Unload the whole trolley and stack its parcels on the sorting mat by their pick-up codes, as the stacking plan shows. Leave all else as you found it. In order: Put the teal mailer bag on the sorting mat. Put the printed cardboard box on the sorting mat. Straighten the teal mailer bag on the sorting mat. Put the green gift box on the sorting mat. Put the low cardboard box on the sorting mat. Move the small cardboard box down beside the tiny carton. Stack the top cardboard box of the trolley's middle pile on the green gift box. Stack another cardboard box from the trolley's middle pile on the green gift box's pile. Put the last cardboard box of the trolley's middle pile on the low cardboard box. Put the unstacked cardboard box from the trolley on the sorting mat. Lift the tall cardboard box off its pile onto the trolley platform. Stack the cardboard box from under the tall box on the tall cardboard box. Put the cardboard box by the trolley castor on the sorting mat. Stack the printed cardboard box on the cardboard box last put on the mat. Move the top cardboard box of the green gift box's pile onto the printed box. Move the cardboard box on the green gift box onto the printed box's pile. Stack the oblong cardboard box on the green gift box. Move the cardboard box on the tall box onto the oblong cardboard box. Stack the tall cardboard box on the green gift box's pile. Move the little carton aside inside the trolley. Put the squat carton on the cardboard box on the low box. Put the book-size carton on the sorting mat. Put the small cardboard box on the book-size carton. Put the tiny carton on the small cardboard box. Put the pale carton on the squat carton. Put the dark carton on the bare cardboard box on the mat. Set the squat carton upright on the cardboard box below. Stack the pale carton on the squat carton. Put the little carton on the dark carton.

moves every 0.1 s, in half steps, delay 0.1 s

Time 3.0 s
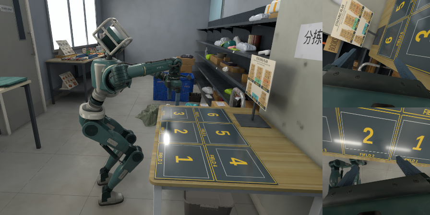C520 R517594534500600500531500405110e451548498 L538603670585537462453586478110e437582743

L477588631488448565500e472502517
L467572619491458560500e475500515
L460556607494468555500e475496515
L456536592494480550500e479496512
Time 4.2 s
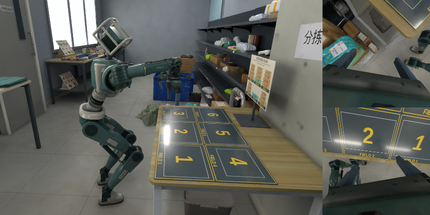C520 R517594534500600500531500405110e451548498 L514618717531588465414511451110e424581750

L474472512482512505500
L478476509485512504500
L483480507488510503500
L488482506488506501500
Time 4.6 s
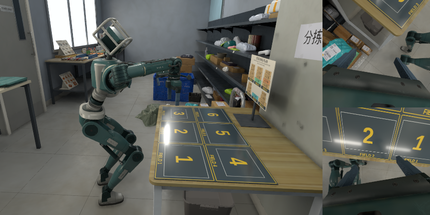C520 R517594534500600500531500405110e451548498 L509612720524584452409502458110e422580751

L492488503494504499500
L495494502
L498498499498500499500
hold
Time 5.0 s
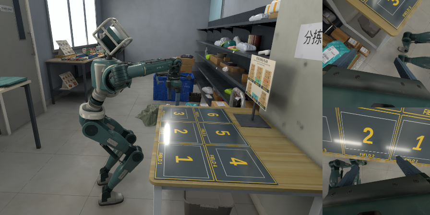C520 R517594534500600500531500405110e451548498 L507610720523582448408500460110e421580751

hold
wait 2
R504504502504498500500
R507512503509496500500
R512520508513492500500
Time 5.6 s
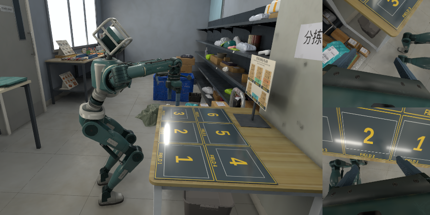C520 R518595534500600502532502405110e451549498 L507610720523582447408500460110e421580751

R516528512518488500500e514542494
R522534519522484500500e517556493
R528542529528482498500e524564496
R533546542530478497500e531572500
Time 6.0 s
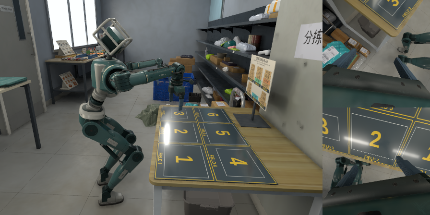C520 R522601537500599517541516410110e454557497 L507610720523582447408500460110e421581751

R538546556531472495500
R541548571532466493500
R542546587533464491500e558570528
R545540604532460489500e567566541
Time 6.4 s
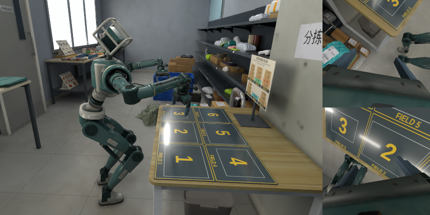C520 R532613554496590543564536432110e466578501 L507610720523582447408500460110e421581751

R545528619528456487500e574558553
R540524633527454484500e578548564
R536512642525452481500e578536573
R528504644521450479500e577520579
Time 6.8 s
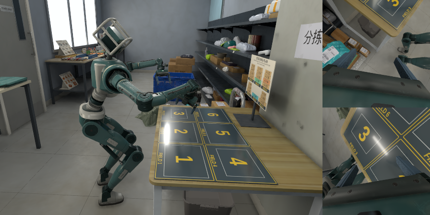C520 R540619582487581558586538467110e483589515 L507610720523582447408500460110e421580751

R521494645516450477500e573504584
R513486639512454475500e566492585
R505482633509456476500e559484586
R499480622507458477500e549480583
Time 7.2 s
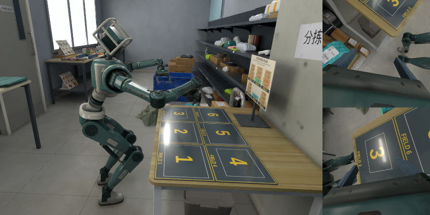C520 R544616614479578559597523504110e498588534 L507610720523582447408500460110e421580751

R495480607505462476500e540474575
R493480592502466477500e529472565
R492482576501472480500e523472558
R492484563502478483500e519474549
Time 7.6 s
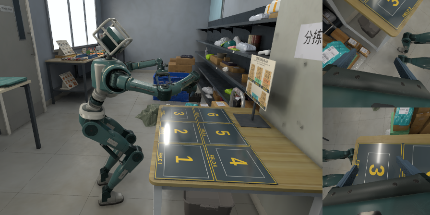C520 R542612633477580555595508529110e504583546 L507610720523582447408500460110e421581751

R494488546502484487500e510482534
R495490529500490491500e507488523
R498496513500494496500e505492513
hold
